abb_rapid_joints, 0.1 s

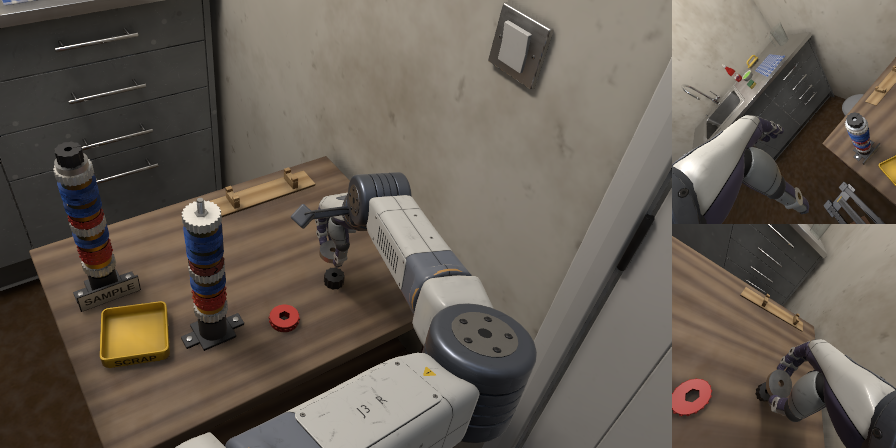R joints 61 68 -70 70 86 -42 -6, 615 -528 90, 0 0 -100, 100 8 0, 35, tips 16 21 124, 24 71 125, 6 71 125, -10 43 56, -22 42 51. L joints 101 11 -70 78 62 -97 60, 625 -8 417, 0 0 -100, -100 0 0, 96, tips 15 12 123, 21 -106 124, 4 -106 125, -13 -107 122, -28 -104 102. Torso joints 651. Base. Camera -76 -297 828, 69 -23 -68, -25 -97 7
T_ROB_R: MoveAbsJ [60.9,68.4,-70.5,70.0,86.3,-42.4,-5.6], vmax, fine, tool0;
T_ROB_R: g_MoveTo 35.1;
T_ROB_R: Set_thumb [15.6,21.2,124.4];
T_ROB_R: Set_index [23.9,71.1,125.2];
T_ROB_R: Set_middle [6.5,71.4,125.4];
T_ROB_R: Set_ring [-9.9,43.3,55.6];
T_ROB_R: Set_little [-22.0,42.2,51.1];
T_ROB_L: MoveAbsJ [101.0,11.4,-70.1,77.7,61.9,-97.3,60.0], vmax, fine, tool0;
T_ROB_L: g_MoveTo 96.0;
T_ROB_L: Set_thumb [15.1,12.0,123.1];
T_ROB_L: Set_index [21.1,-105.7,124.2];
T_ROB_L: Set_middle [4.0,-106.2,125.3];
T_ROB_L: Set_ring [-12.5,-106.9,121.5];
T_ROB_L: Set_little [-28.1,-104.4,102.2];
Set_torso [650.8];
Set_base [0.0,0.0,0.0];

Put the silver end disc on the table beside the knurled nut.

T_ROB_R: MoveAbsJ [57.6,65.7,-70.2,64.8,87.9,-38.7,-8.6], vmax, fine, tool0;
T_ROB_R: g_MoveTo 20.1;
T_ROB_R: Set_thumb [16.9,37.6,121.0];
T_ROB_R: Set_index [22.6,61.9,123.2];
T_ROB_R: Set_middle [6.4,63.5,122.8];
T_ROB_R: Set_ring [-10.0,43.5,55.4];
T_ROB_R: Set_little [-21.6,42.2,51.2];
T_ROB_L: MoveAbsJ [101.0,11.5,-70.1,77.8,61.9,-97.4,60.0], vmax, fine, tool0;
Set_base [-0.2,-0.1,0.0];
